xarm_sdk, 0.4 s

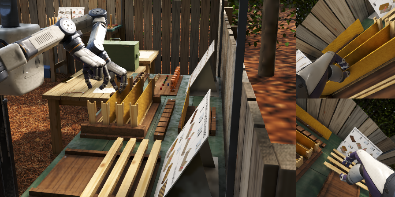R 478 -200 253, 0 0 -100, 100 0 0, 29, tips 15 24 125, 24 69 126, 6 68 125, -10 40 66, -21 39 59. L 461 183 123, 8 2 -100, -100 0 -8, 0, tips 16 -39 124, 25 -51 125, 9 -51 126, -10 -40 61, -21 -38 54. Base. Camera 887 -1402 603, -17 94 -30, 98 18 0
right.set_servo_cartesian([477.9, -200.2, 253.3, 179.7, -0.1, 89.9])
right.set_gripper_position(260)
right.move_thumb(14.6, 24.4, 124.8)
right.move_index(24.0, 69.1, 125.6)
right.move_middle(6.0, 68.4, 124.9)
right.move_ring(-9.7, 40.3, 65.6)
right.move_little(-21.4, 38.7, 59.2)
left.set_servo_cartesian([460.7, 183.4, 123.0, -175.6, 1.1, -89.7])
left.set_gripper_position(0)
left.move_thumb(15.7, -38.6, 124.1)
left.move_index(24.6, -50.8, 125.2)
left.move_middle(8.7, -50.7, 125.6)
left.move_ring(-9.9, -39.7, 60.9)
left.move_little(-20.6, -38.2, 54.5)
base.move(0.0, 0.0, 0.0)

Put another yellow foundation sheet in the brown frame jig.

right.set_servo_cartesian([477.7, -200.3, 253.4, 179.7, -0.1, 89.9])
right.set_gripper_position(259)
right.move_thumb(14.7, 24.4, 124.9)
right.move_middle(5.9, 69.1, 125.0)
right.move_ring(-9.8, 40.4, 65.6)
right.move_little(-21.2, 38.7, 59.2)
left.set_servo_cartesian([460.2, 183.8, 116.9, -175.6, 1.1, -89.6])
left.move_thumb(16.7, -44.1, 122.1)
left.move_index(23.6, -47.8, 124.2)
left.move_middle(7.7, -47.7, 124.1)
left.move_ring(-10.1, -40.0, 60.8)
left.move_little(-20.0, -38.2, 54.3)
base.move(0.2, 0.0, 0.0)
